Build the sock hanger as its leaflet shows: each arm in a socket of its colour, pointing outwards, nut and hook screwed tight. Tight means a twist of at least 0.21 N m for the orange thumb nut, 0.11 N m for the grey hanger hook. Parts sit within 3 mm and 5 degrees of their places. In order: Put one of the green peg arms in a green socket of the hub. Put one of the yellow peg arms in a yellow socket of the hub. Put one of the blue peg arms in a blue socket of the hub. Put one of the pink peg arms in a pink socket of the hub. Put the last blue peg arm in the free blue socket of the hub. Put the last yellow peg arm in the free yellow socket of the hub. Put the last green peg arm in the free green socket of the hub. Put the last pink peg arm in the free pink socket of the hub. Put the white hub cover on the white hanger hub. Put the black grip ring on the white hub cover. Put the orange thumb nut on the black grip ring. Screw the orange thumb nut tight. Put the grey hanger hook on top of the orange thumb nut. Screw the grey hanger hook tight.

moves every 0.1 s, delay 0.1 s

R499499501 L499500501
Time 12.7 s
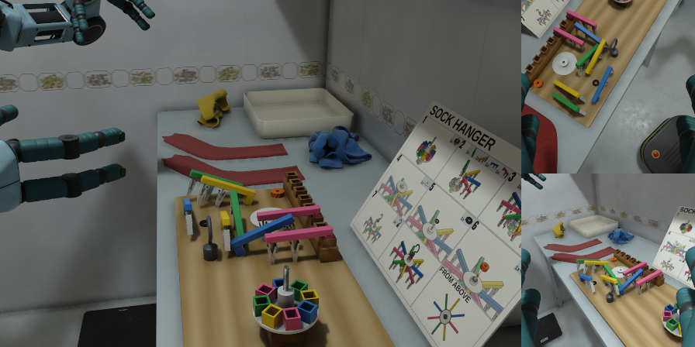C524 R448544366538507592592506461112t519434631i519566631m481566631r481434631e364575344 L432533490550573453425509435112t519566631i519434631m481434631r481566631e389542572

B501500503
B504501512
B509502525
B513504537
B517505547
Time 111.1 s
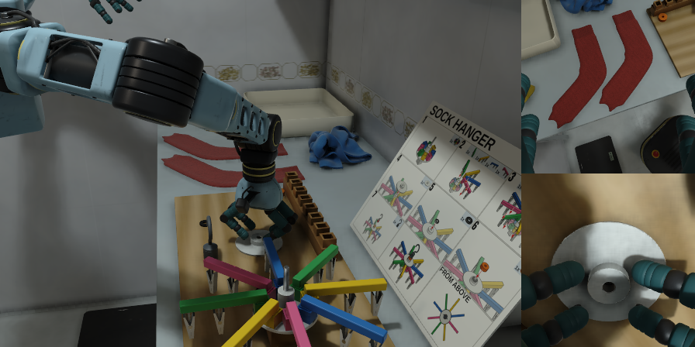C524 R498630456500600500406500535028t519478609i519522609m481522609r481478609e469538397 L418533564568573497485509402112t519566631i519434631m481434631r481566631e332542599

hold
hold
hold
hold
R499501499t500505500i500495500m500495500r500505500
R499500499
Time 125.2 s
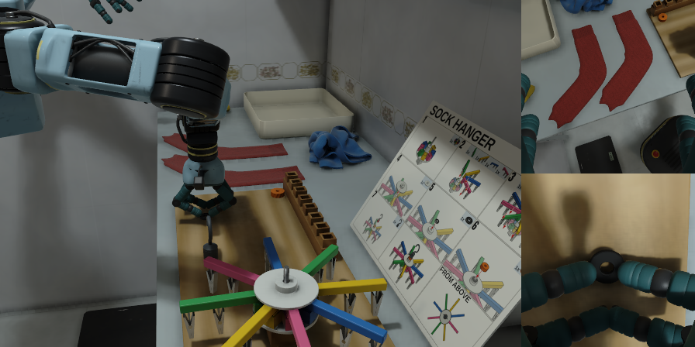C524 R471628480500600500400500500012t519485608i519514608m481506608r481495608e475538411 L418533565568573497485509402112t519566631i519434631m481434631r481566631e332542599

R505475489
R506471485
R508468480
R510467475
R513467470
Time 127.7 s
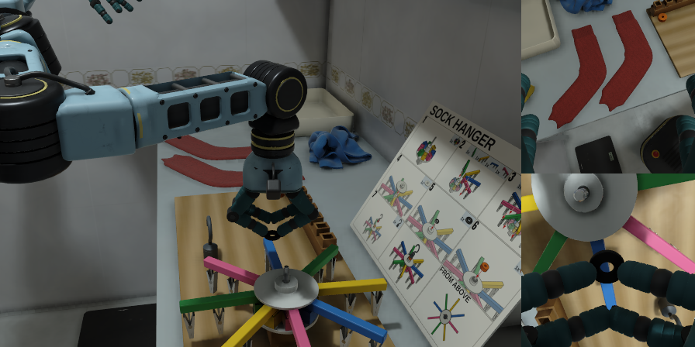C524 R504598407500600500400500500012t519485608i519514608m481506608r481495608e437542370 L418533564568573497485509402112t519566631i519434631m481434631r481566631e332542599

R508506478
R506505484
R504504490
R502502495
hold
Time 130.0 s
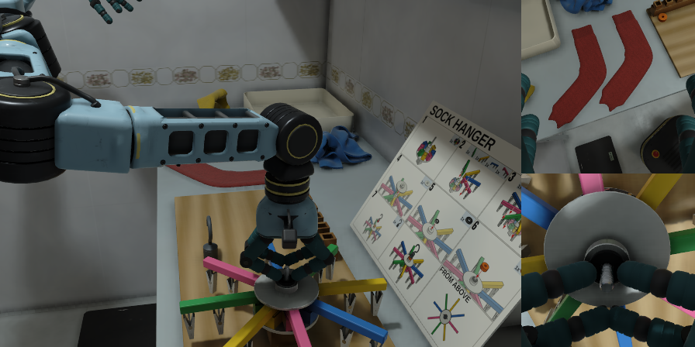C524 R508609398500600500400500500012t519485608i519514608m481506608r481495609e437542371 L418533564568573497485509402112t519566631i519434631m481434631r481566631e332542599

Rt500495500i500505500m500504499r500496499
Rt500491501i500511501m500515500r500484500
Ri500509500m500515500r500483500
Rt500496500i500506500
Rm500506500
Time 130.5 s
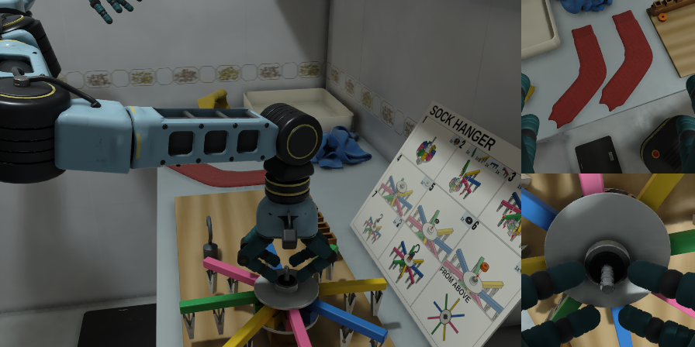C524 R508609398500600500400500500029t519477609i519522609m481520609r481481609e437542371 L418533564568573497485509402112t519566631i519434631m481434631r481566631e332542599

Rr500497500
hold
R499496500
R499491501
R498485507500497498500
R498480519499492496500e497502499
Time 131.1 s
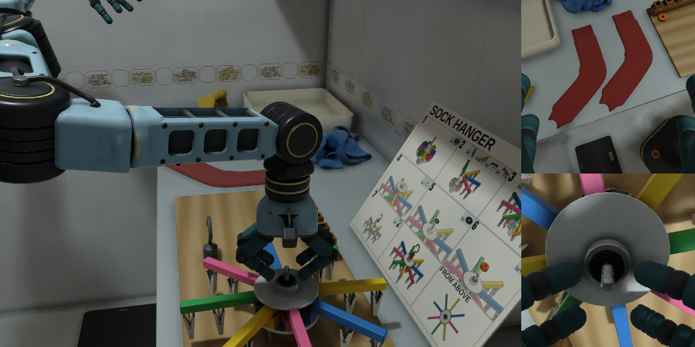C524 R508608399500600500400500500031t519476609i519524609m481524609r481476609e437542370 L418533564568573497485509402112t519566631i519434631m481434631r481566631e332542599

R497481536498484492500e499504500
R496485554497476488500
R495491567496470485500
R494496576496466483500
R494500580496465484500
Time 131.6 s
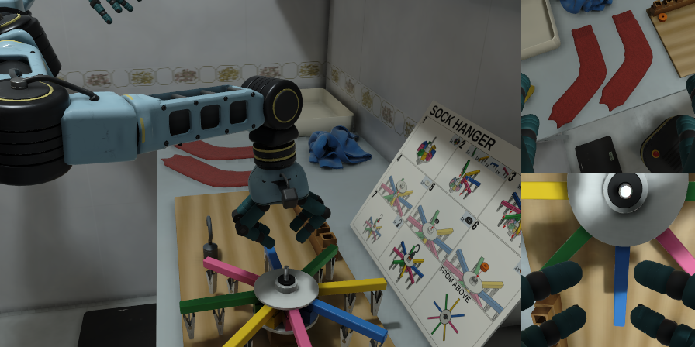C524 R507602416515599497405513473031t519476609i519524609m481524609r481476609e440542372 L418533564568573497485509402112t519566631i519434631m481434631r481566631e332542599

R494502582497464486500
R494503582498463489500
R494504582498463493500
R494506582498463497500
R495507582497464500500
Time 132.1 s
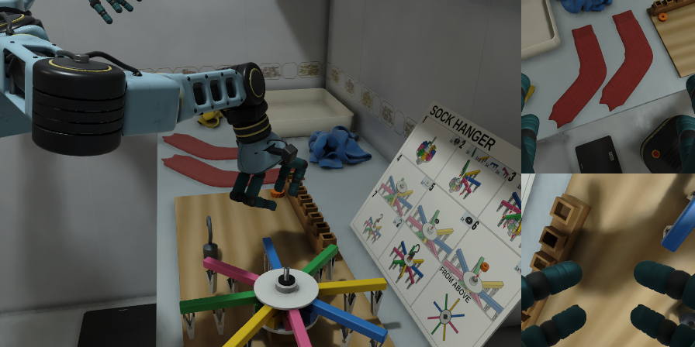C524 R506603449530595504433524430031t519476609i519524609m481524609r481476609e456537382 L418533564568573497485509402112t519566631i519434631m481434631r481566631e332542599

R496508582495464503500e550484561
R497509582494464507500e548484572
R497511582492464510500
R498514581490464513500
R497518578490466513500
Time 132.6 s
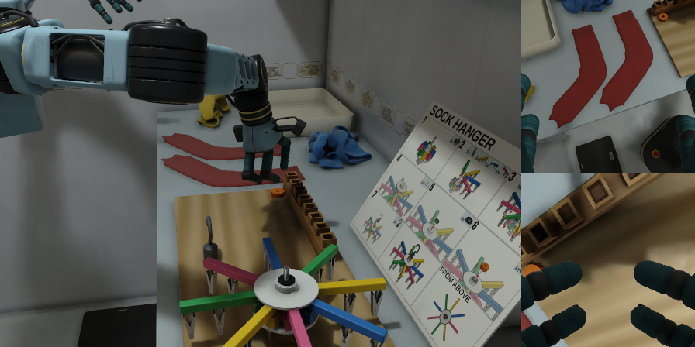C524 R506607482519598508474513404031t519476609i519524609m481524609r481476609e475531411 L418533564568573497485510402112t519566631i519434631m481434631r481566631e332542599

R497523571491469513500
R496524558494475511500
R497522541496482508500
R497516524498489505500
hold
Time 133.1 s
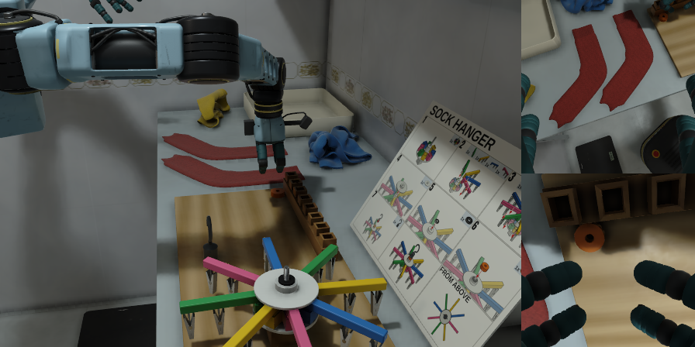C524 R505616506501600500509499400031t519476609i519524609m481524609r481476609e479536438 L418533565568573497485509402112t519566631i519434631m481434631r481566631e332542599

R499504504
hold
hold
hold
hold
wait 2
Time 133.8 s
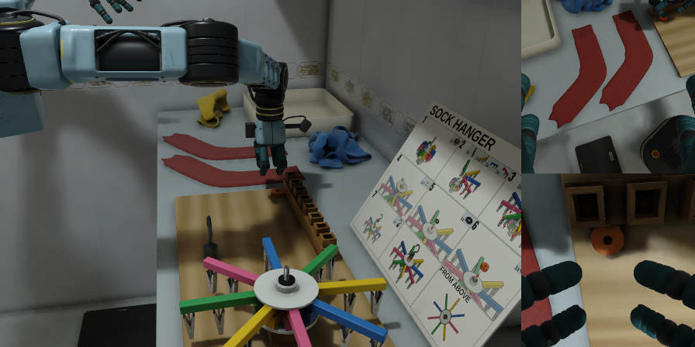C524 R504617508500600500512500401031t519476609i519524609m481524609r481476609e479537440 L418533565568573497485509402112t519566631i519434631m481434631r481566631e332542599

R500499498
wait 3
Rt500499501i500501501m500501501r500499501
Rt500495507i500505507m500505507r500495507
Rt500482518i500518518m500518518r500482518
Rt500469520i500532521m500533521r500468521
Rt500466514i500533516m500533516r500467516
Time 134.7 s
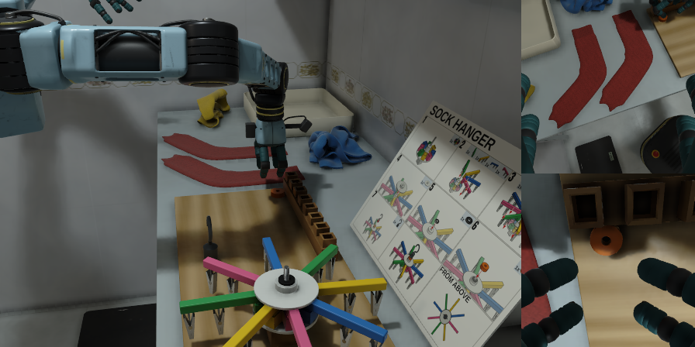C524 R505617507500600500512500401052t519465622i519534620m481534620r481466621e479537440 L418533565568573497485509402112t519566631i519434631m481434631r481566631e332542599

Rt500478506i500527507m500527506r500473506
Rt500489501
Rt500495500
hold
Rt500505500i500494500m500493500r500507500
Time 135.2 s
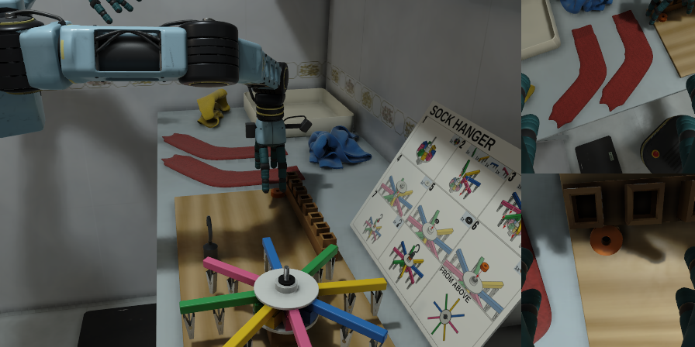C524 R505617507500600500512500401112t519434631i519566631m481566631r481434631e479537440 L418533565568573497485509402112t519566631i519434631m481434631r481566631e332542599

R499500499t500512500i500488500m500487500r500513500
R499501499t500511500m500488500r500512500
R499503499t500511500i500490500m500489500r500511500
R499504499t500511500i500490500m500488500r500512500
R499504500t500511500i500490500m500488500r500512500
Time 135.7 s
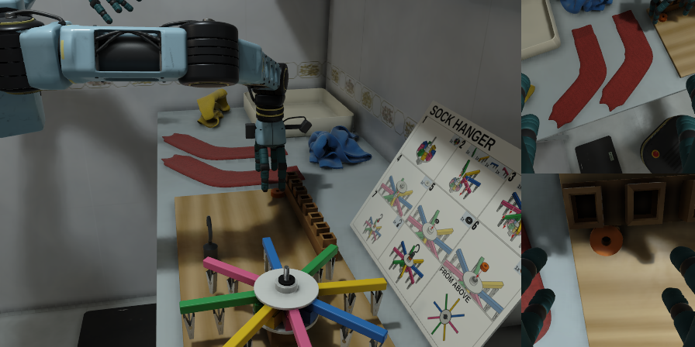C524 R505618507500600500512500401085t519450632i519552632m481550631r481450631e479538440 L418533565568573497485509402112t519566631i519434631m481434631r481566631e332542599

R499505500t500510500i500490500m500488500r500512500
R499508500t500511500i500490500m500489500r500511500
R499512499t500511500i500490500m500488500r500512500
R499517499t500511500i500490500m500488500r500512500
R499520499t500505500i500489500m500495500r500505500
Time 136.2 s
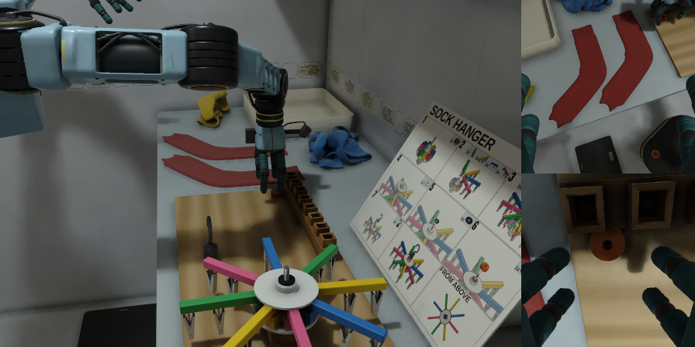C524 R504622508500600499512499401054t519467632i519537632m481533631r481467631e479540441 L418533565568573497485509402112t519566631i519434631m481434631r481566631e332542599

R499518499t500505500i500490500m500495500r500505500
R499514499i500494500m500497500
Rt500503499i500496499m500496499r500504499
Rt500508498i500489497m500488497r500512497
Rt500501500i500499500m500499500r500501500
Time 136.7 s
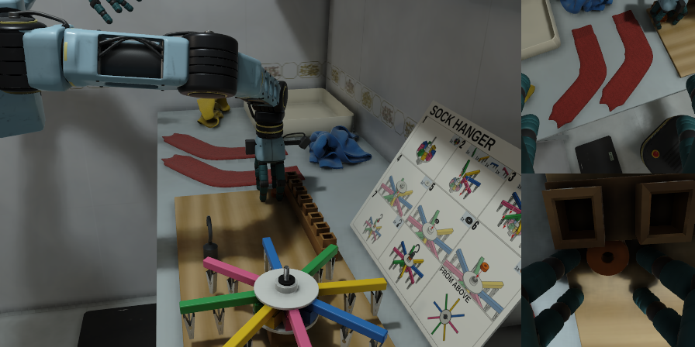C524 R504627508500600500512500401037t519474631i519527631m481526631r481474631e478542442 L418533565568573497485509402112t519566631i519434631m481434631r481566631e332542599

Ri500501500
hold
Rt500497500
Rt500505500i500495500m500495500r500505500
Rt500505500i500495500m500495500
Ri500495500m500495500
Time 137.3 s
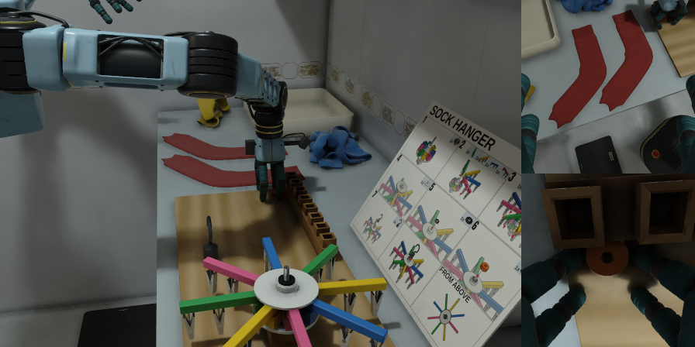C524 R504627508500600500512500401033t519476631i519525631m481525631r481475631e478542442 L418533565568573497485509402112t519566631i519434631m481434631r481566631e332542599

Rt500505500i500495500m500495500r500505500
Rt500500499i500500499m500495500r500505500
Rt500499500i500501500m500495500r500505500
Rm500495500r500505500
R500499498m500495500r500505500
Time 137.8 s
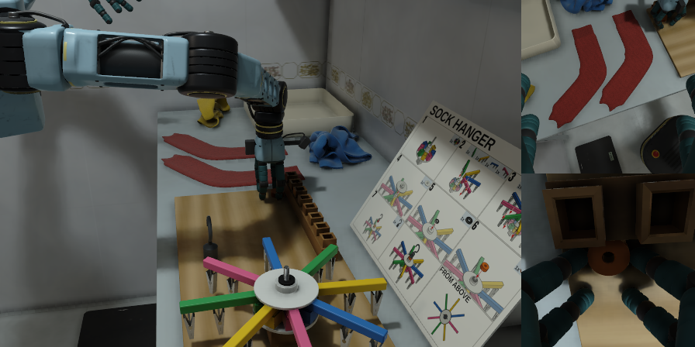C524 R504627508500600500512500401030t519477631i519524631m481518631r481481631e478542442 L418533565568573497485509402112t519566631i519434631m481434631r481566631e332542599

R500496498m500495500r500505500
R500493497m500495500r500505500
R499488495501498500500m500495500r500505500
R499483492501497500500t500502499i500497499m500498499r500502499
R500478487500495500500t500506498i500491498m500494497r500506497
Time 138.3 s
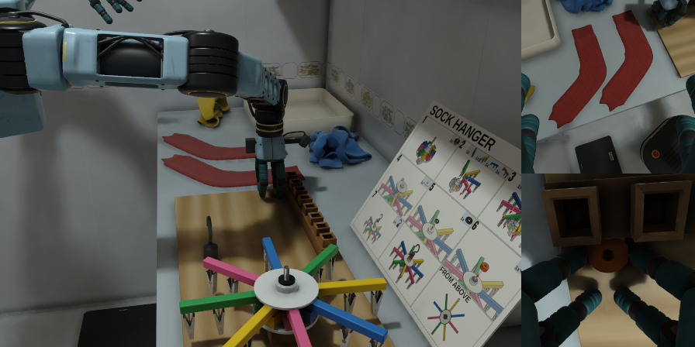C524 R504626507500600500513500401031t519477631i519524631m481512631r481488631e479541441 L418533565568573497485509402112t519566631i519434631m481434631r481566631e332542599

R500475482500493500500t500505500i500495500m500499500r500502500
R500473476500491500500i500496501
R501472470500489500500t500502501i500497501e500483471
R501472465500487501500t500504501i500496501
R501473460499486501500t500505500i500495500
